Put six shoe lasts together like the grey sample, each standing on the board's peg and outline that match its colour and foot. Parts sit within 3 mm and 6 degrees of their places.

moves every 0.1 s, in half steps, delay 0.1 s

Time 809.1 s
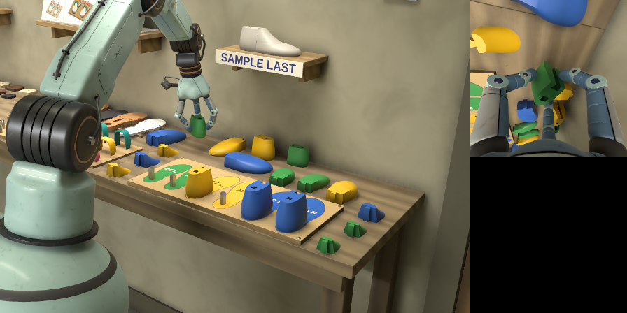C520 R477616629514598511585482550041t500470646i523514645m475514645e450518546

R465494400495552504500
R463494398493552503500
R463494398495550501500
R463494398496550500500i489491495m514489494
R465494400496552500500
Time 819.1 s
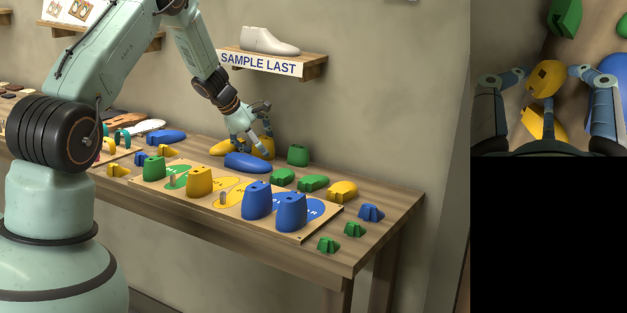C520 R522626618556577529445561443064t500461647i535520647m465520647e461519542

Rt500502499i497498499m503498499
Rt500506497i490494496m509495496
Rt500513495i483491492m516491493
hold
hold
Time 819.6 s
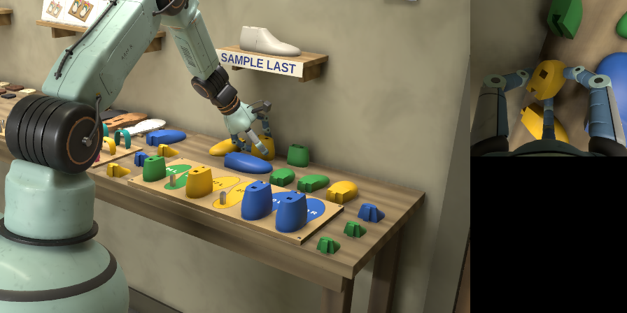C520 R522626618556577529445561443050t500467646i529516646m471516646e461519542

Rt500511496i485491494
hold
Rm514492495
hold
R498500499
R495494497
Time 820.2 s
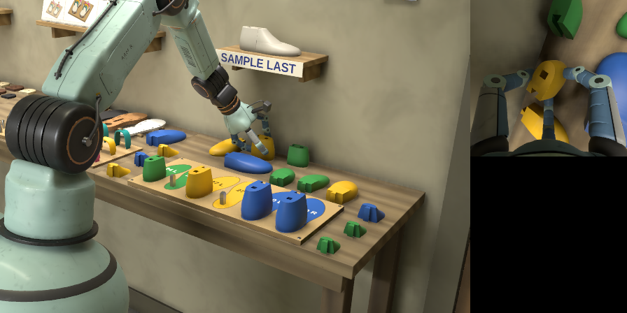C520 R522626618556577529445561443049t500468645i529516646m472516645e461519542

R490486494
R481472489
R474464485499502502500
R473460472500510504500
R474464454499518509500
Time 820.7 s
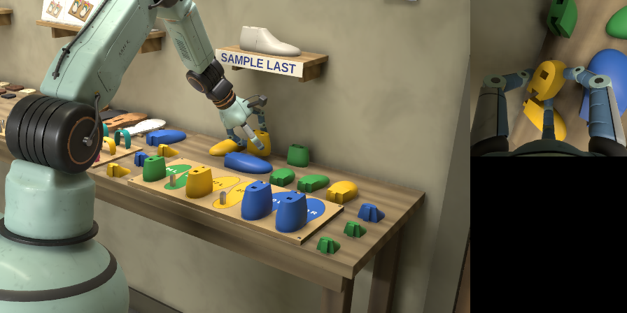C520 R518621616556578529444561443049t500468645i529517646m472516645e459514539

R477468437499530513500
R480470425498540515500
R481474419498544515500
R480478416496548514500
R482486417496548511500
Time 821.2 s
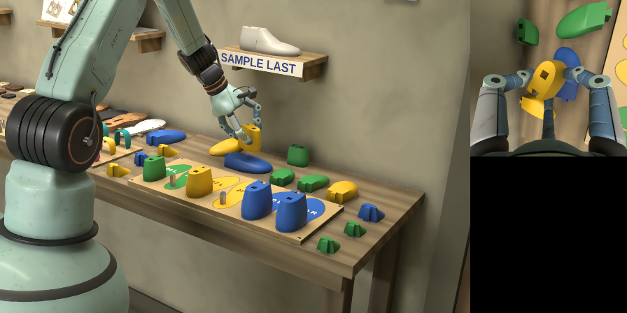C520 R512612598553584512424553463049t500468645i529517646m472516645e454503529

R482492417497548510500
R483496415496550507500
R481500414492550505500
R480500416492548502500t500509497i485490494m514494495
R482500417492550498500
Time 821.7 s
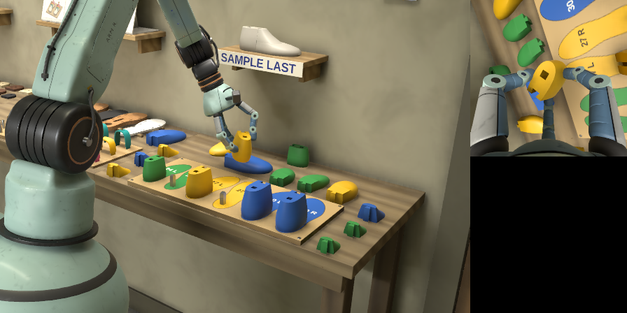C520 R506610575546588487411546499049t500468645i529517646m472516645e452498523

R483500415491550495500
R483500415490548494500
R483500415491548492500
R483502420490546489500
R482506433490538489500
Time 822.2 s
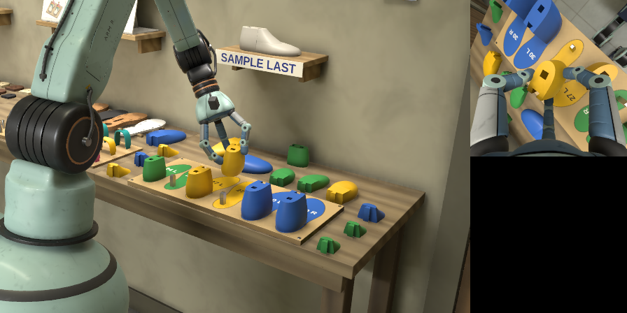C520 R501610549537584460423552537049t500468645i529516646m472516645e452496519

R485512451492528490500
R494514471494518494500
R500512484497508498500
hold
R501502498
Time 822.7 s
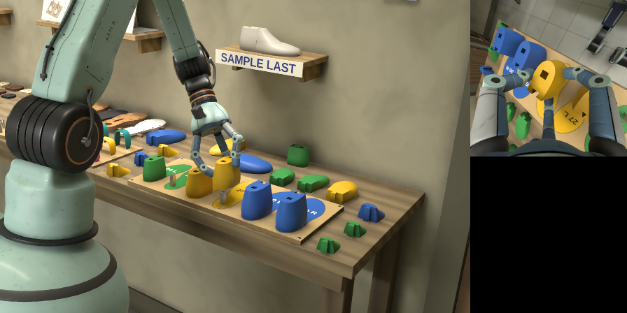C520 R498613539533579449434558548049t500468645i529516646m472516645e453497521

R500500500
hold
R500500500
R500504500502502501500
R502510501
R502514501504502500500
R502518501504504500500
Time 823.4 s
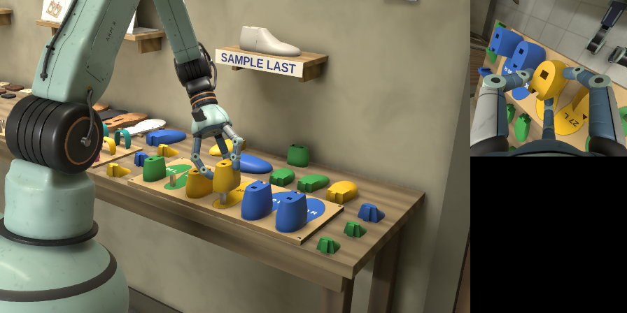C520 R498614539533580449435558549049t500468645i529516646m472516645e454497521

R500520500502502501500
R500522500
R500526500
R500528500
R500520500
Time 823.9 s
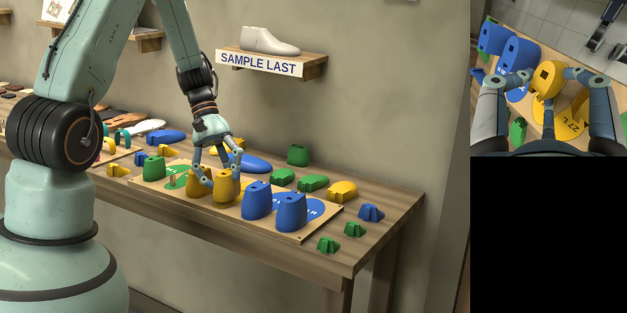C520 R498621539532581450435557551049t500468645i529516646m472516645e457501525

R500512500
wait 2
R500502500t500507499i488493496m510495497
Rt500502500i496498499m503498499
Rt500499500i501501500m499501500
Rt500497499i503502500m497502500
Rt500496499i504503500m496503500
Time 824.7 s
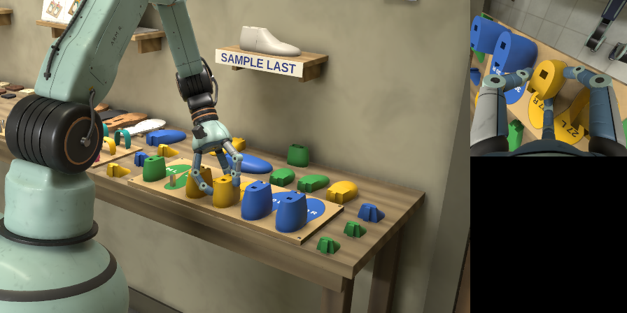C520 R498624539532581450435556551052t500466646i531517646m471516645e457502526

Rt500493501i505504501m493505501
hold
Rm496502501
R500498500
R500490500
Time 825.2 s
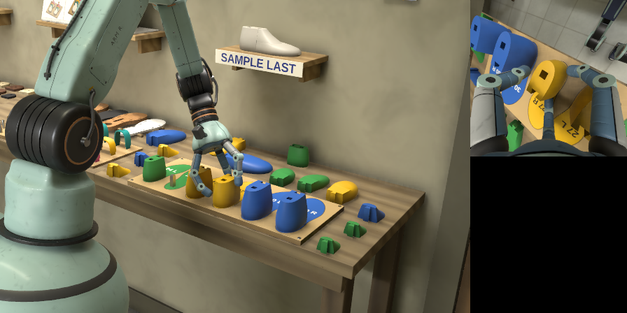C520 R498624539532581450435556551066t500459646i536520647m464521646e457502526

R500478500
R500460500
R501448503501502498500
R507448509507506497500
R514458515515512495500t500498500i502501500m498501500
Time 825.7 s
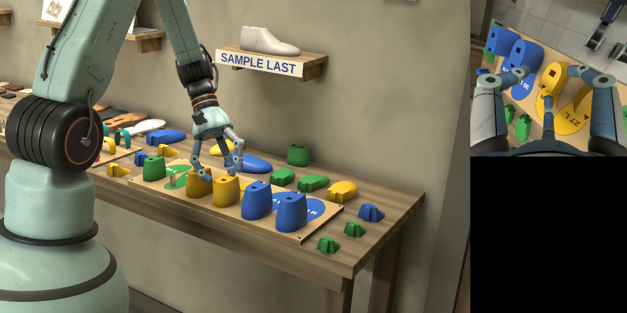C520 R499614539532581451436556552067t500459646i536521647m464521646e454498521

R522476525526520492500
R531492535537528489500
R536502540542534488500
R538504541543538491500
R537504543544538493500
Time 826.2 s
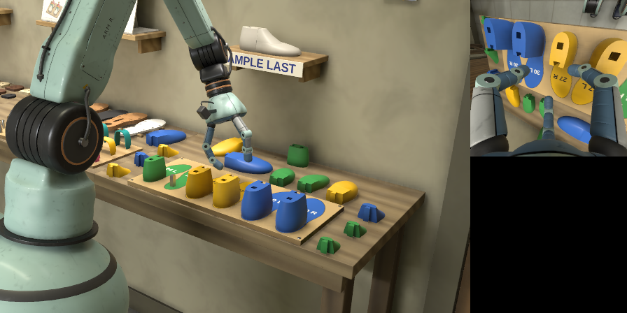C520 R507610550529592472461537584070t500457646i537521647m462522646e455494514

R538504541544538493500
R538504541544538496500
R539504544544538501500
R538504549543536502500
R539502551544534505500
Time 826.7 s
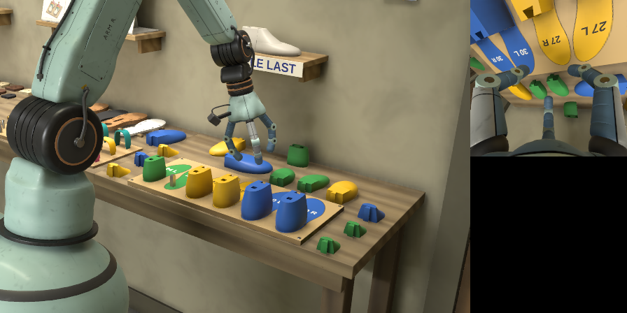C520 R518612563525597501495500600070t500457646i538521647m462522646e459495513

R542500555544534508500
R542500555543532510500
R543500556542530511500
R542500555541532513500
R537504550540536515500
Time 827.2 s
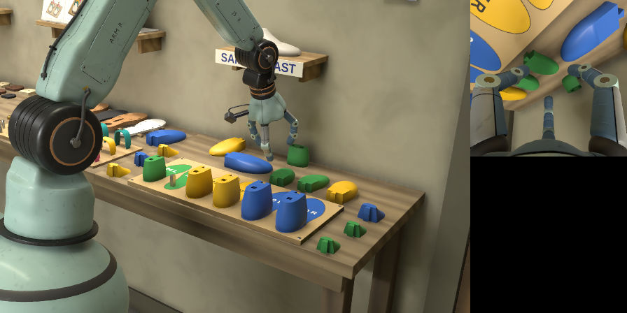C520 R528611577522593529525466591070t500457646i538521647m462522646e464498514

R532508545537540515500
R527512537536546517500
R521514531534550518500
R519516530533550520500
R519516530532550521500
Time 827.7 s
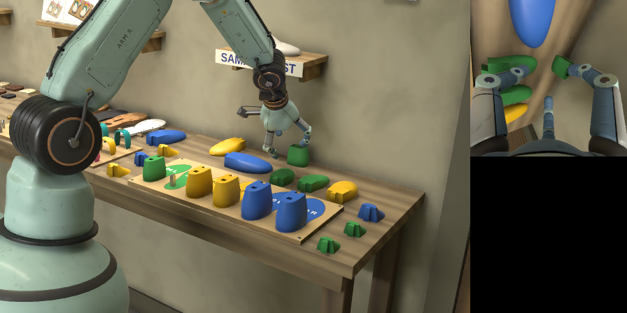C520 R536614588525583549564447556070t500457646i538521647m462522646e471503516

R521514531533548522500
R521514531535546523500
R520514528534546525500
R520512526532542524500
R516510519525530520500
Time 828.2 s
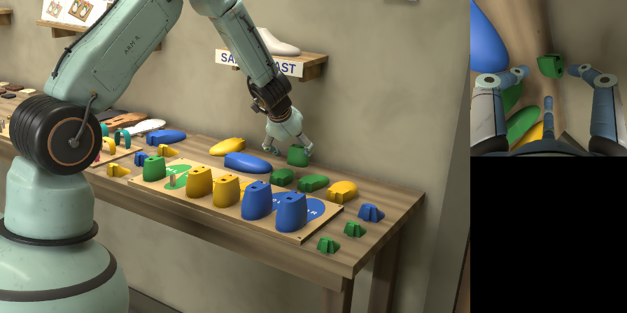C520 R542618597532573561590456505070t500457646i538521647m462522646e476509521

R512506512518518513500
R506502506509510505500
R501500503
hold
hold
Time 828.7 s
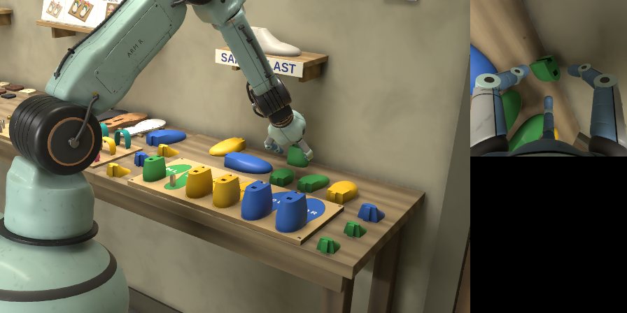C520 R544619599534569564592463489070t500457646i538521647m462522646e478512522

R501506503500504500500
R499514506500510500500
R500520512500514500500
R502524515497514501500
R506526517
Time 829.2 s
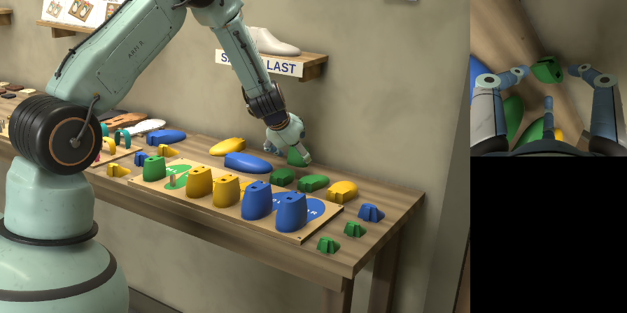C520 R544623601539569561591464482070t500457646i538521647m462522646e478513524

R508522519500502500500
R508518514
R505512510
hold
hold
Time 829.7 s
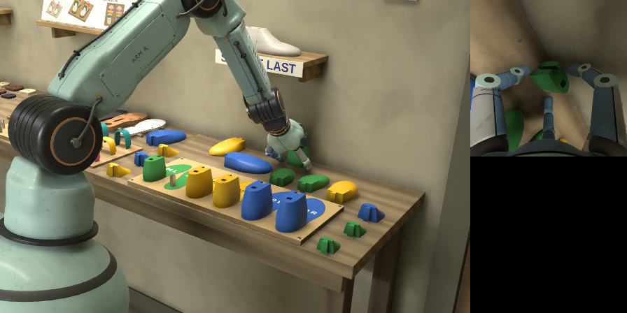C520 R546628605540569560591464481070t500457646i538521647m462522646e480518528

hold
Rt500511500i490494500m510494500
hold
Rt500512500i489494500m510494500
Rt500501500i497498499m502499500
Rt500504498i491495496m508496497
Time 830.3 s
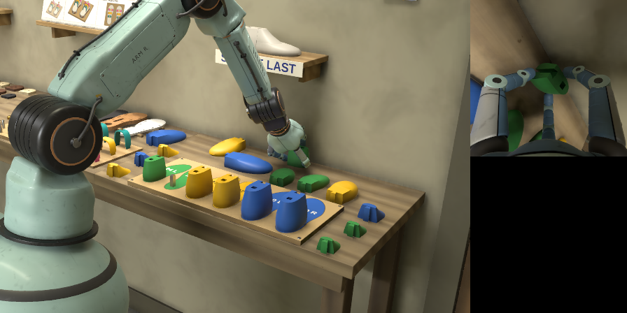C520 R546627605540569560591464481051t500467647i530517647m471517647e480518528

Rt500510496i484491493m515491494
Rt500513496i482491493m517491493
Rt500511496i484492494
Rm514492494
hold
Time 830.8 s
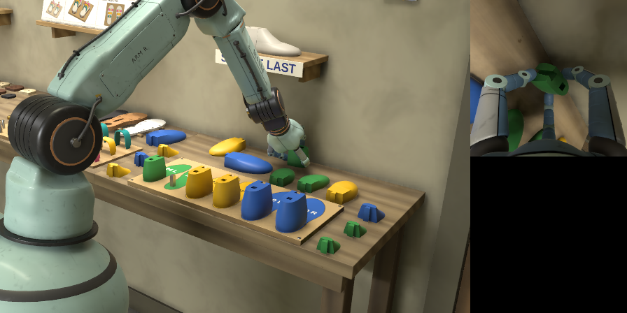C520 R546627605540569560591464481046t500469645i528515645m474516645e480518528

Rm513491495
R498498499
R497494493
R493484484
R486472473
R480468467496494495500i489495497
